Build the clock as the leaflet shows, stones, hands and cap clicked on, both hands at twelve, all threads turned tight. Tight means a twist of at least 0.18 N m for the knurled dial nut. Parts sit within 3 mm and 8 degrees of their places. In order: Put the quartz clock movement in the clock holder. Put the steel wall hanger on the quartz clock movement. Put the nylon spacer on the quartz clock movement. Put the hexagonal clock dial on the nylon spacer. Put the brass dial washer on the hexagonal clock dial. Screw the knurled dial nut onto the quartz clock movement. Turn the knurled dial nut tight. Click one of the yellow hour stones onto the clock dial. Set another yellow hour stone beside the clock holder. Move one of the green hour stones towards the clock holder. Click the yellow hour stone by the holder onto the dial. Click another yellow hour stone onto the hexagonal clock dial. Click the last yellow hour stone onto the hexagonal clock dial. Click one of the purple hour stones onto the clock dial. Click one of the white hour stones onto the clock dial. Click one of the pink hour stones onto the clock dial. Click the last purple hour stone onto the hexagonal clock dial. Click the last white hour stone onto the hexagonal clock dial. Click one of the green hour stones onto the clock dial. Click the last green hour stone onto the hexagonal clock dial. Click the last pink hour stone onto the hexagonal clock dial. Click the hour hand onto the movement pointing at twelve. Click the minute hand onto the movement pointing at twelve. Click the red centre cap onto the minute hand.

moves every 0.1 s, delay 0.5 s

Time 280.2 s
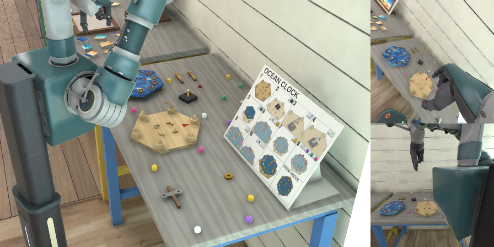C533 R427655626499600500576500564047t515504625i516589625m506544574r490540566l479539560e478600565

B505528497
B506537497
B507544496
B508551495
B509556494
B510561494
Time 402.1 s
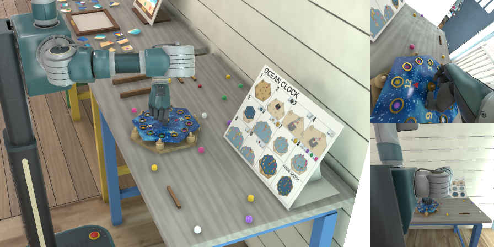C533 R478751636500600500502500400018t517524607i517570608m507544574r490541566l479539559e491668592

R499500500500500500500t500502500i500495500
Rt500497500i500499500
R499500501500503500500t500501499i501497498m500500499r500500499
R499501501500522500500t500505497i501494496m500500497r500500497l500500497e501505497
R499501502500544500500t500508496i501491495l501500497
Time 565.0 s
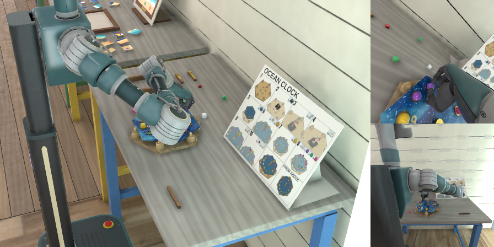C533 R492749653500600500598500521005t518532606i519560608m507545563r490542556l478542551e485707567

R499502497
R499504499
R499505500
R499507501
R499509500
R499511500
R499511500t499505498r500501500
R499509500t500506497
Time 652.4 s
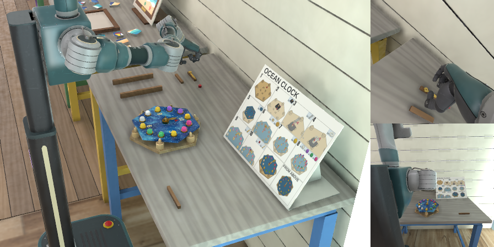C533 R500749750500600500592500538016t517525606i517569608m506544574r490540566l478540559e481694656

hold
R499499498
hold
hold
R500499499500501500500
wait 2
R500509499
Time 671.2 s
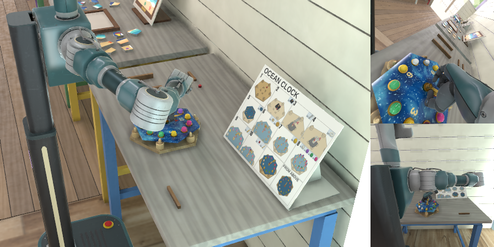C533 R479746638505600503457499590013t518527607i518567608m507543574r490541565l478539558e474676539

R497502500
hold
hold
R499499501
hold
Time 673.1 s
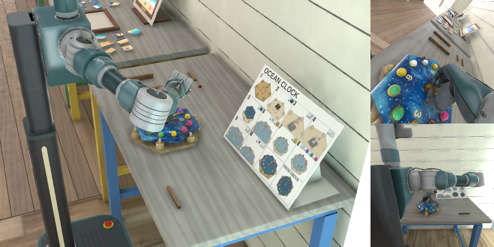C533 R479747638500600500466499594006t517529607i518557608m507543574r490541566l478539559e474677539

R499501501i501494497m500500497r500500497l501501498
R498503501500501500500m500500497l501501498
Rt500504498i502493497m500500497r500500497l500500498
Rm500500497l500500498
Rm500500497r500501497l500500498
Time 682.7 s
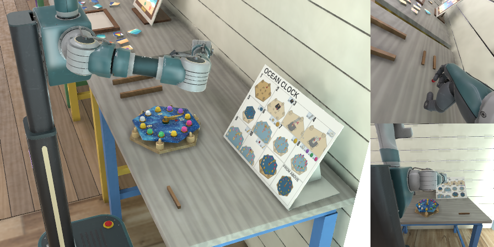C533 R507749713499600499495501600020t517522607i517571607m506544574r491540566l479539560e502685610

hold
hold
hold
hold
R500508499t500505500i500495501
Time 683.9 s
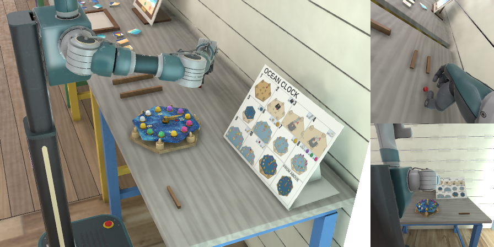C533 R512756722500600500496500600014t517527607i517567608m506544574r491540566l479539560e499690620

Rt500504500i501494500
R499500500t500504499i501494499
Rt501500499i501498498
Rt501503498i501496497m500500497r499500498l500500498
Ri501496497r500500497l501500497
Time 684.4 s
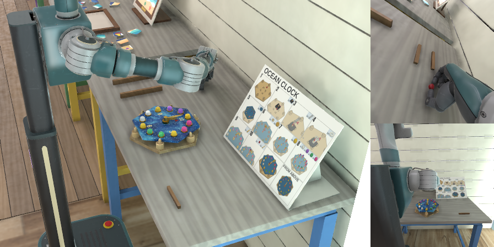C533 R512762722500600500496500600006t517530607i518558609m506543574r491540566l479539560e498694620

Rt500505498i500495498m500500497r500500497
Ri501494497m500500497r500500497l501501497
R498498500m500500497r500500497
R499488500i501494497m500500497r500500497l500500498
R498477499500499500500m500500497r500500497l500500498e504486495
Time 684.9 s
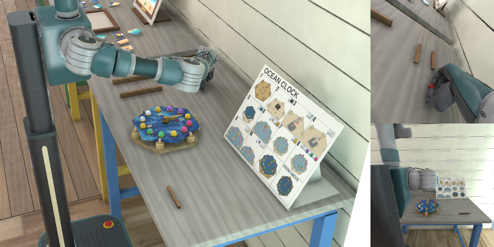C533 R512762722500600500496500600002t518533606i519557608m506544571r490540564l479539557e498694620

R494468488500495500500e507483484
R488468474500491500500m500500497r500501497l500501498e508485472
R483476460500486500500e506491459
R479486451500482500500e503496454
R476493446499480501500m500501498r499501499l500501499e500499453
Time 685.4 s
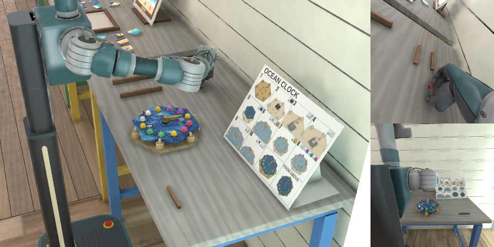C533 R512758722500600500496500600002t518533607i518557608m506544567r490540560l479540554e499692619

R476494445499480501500
R476494446499480501500
R476495446499480501500r500501499l500500499
R476494446500480501500
R476494445500480501500e488496458
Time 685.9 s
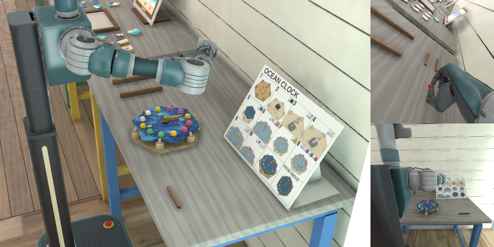C533 R504748702501600500472500596002t518533607i518557608m506544564r490541557l479541552e502686600

R476494445499480501500
R476493446499480500500
R476494446499480501500
R476493446499480501500
R477494448499481501500
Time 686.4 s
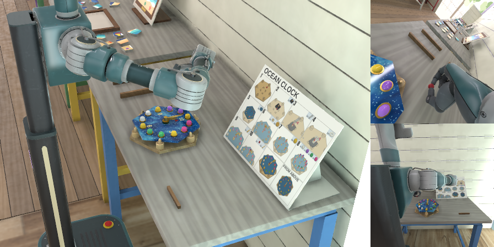C533 R493745674500600501441500581002t518533607i518557608m506545563r490542556l478542551e498686577

R479496453499482500500
R485504467499487501500
R491510482499493501500e493498490
R496510494
hold
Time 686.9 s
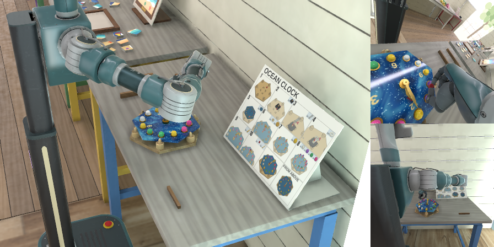C533 R482741647501600501418500557002t518533607i518557608m506545563r490542556l478542551e489683558

hold
hold
hold
hold
hold
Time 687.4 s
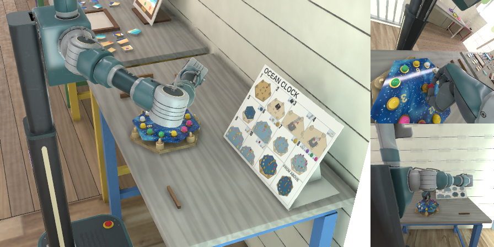C533 R479744638500600500412500547002t518533607i518557608m506545563r490542556l478542551e485682552

R498500500
R497501500
R497503500
R498505500
R499504501
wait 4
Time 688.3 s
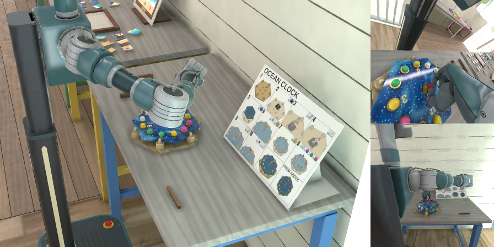C533 R478745638500600500412500547002t518533607i518557608m506545563r490542556l478542551e485682552

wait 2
R499501500t500505497i502491495r500501500
R499503500t499507496i502489494
R499505500t500507496
R499505500
R499506500
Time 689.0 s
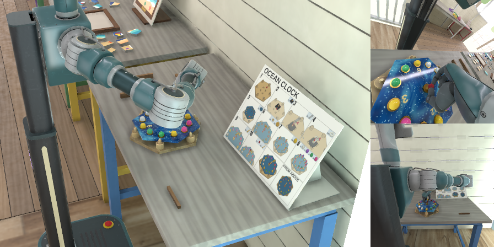C533 R478746638500600500412500547002t518533606i518557609m506545563r490542556l478542551e485683552

R499507500
hold
hold
R498502500
R498498500
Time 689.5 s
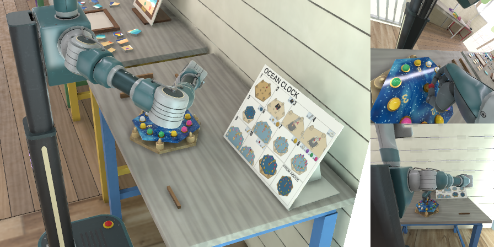C533 R478747638500600500412500547002t517534606i518557608m506545563r490543556l478542551e485683552

hold
hold
hold
hold
hold
hold
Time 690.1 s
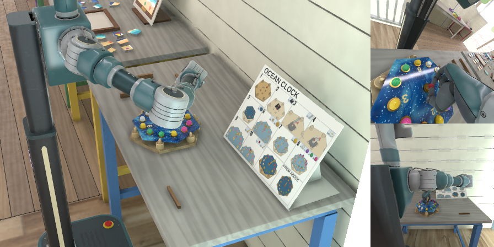C533 R478746638500600500412500547002t517534606i518557608m506545563r490543556l478542551e485683552

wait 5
Rt500504498i501494497
Rt499500500i500499500
Rt500499500i500501500
R499498501t500498500i500502500
R499487501t501498499i500502499
R497473500t500497500i499502500
R488462497t500492501i499510499m500499504r500498503l500499503
R478458493t499488500i499514499m500498507r500497504
R469460489t498487502i498516499m500498507r500500505l501498506
R463464487t499492500i499510500m500500506r500499503
R460467486m500501504l500500503e483483480
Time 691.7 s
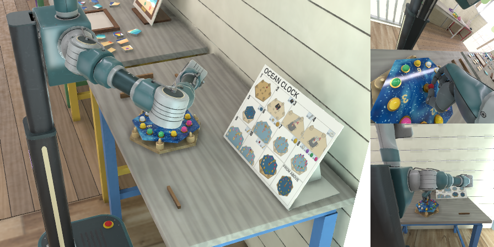C533 R478743638499600500412500547006t517531606i518559608m506545563r490543556l478542551e485681552

R461468486t500500499m500501503r500500502l500500502e483485483
R466473489r500500502e485489485
R474479492m500500501r500500502
R486488496r500500502l501500501
R494495499500500501500r500500502
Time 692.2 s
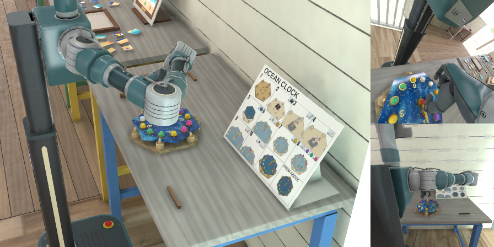C533 R465724632501600500412501547029t516516608i516577608m506543572r490541562l479539557e479674544

Rr500500502
R499500501l500500501
hold
hold
hold
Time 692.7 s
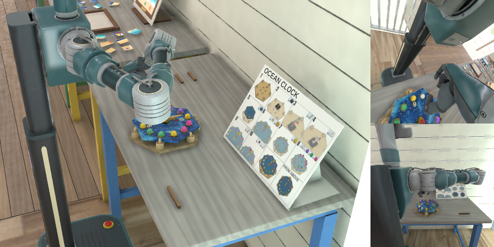C533 R453714627501600500412501547029t516517607i516578608m506543574r490541564l479539559e474671539

hold
hold
hold
hold
hold
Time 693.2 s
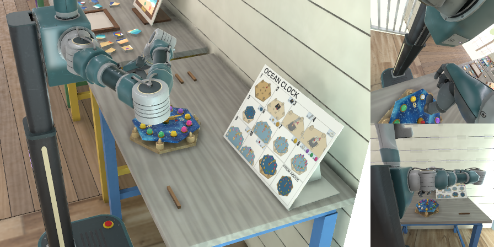C533 R453714627500600500412500547029t516517607i516578608m506543574r490540566l479539560e474671539

hold
hold
hold
hold
hold
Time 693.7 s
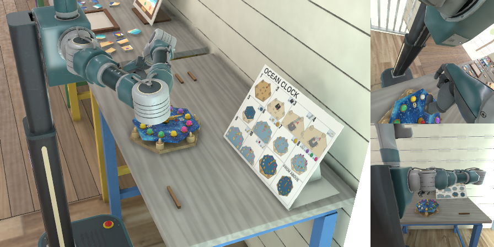C533 R453714627500600500412500547029t516517607i516578608m506543574r490540566l479539560e474671539

done
